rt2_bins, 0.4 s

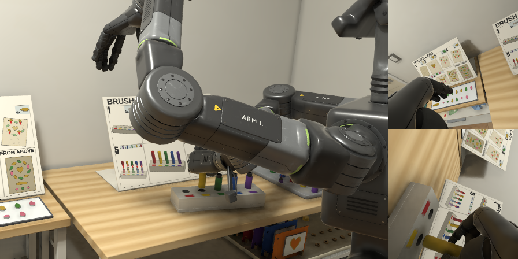R 489 -36 103, 42 -75 -51, 87 49 0, 8, tips 16 30 124, 15 61 126, 7 45 63, -10 43 56, -22 42 51. L 499 283 417, 0 0 -100, -100 0 0, 96, tips 15 12 123, 21 -106 124, 4 -106 125, -13 -107 122, -28 -104 102. Base. Camera -176 999 543, 55 -80 -25, -81 -58 8

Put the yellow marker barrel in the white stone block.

0 128 126 128 128 128 128 255 128 128 128 128 128 128 128 128 128 128 128 128 128 128 128 128 128 128 128 128 128 0 128 128 128 128 128 128 128 128 128 128 128 128 128 128 128 128 128 128
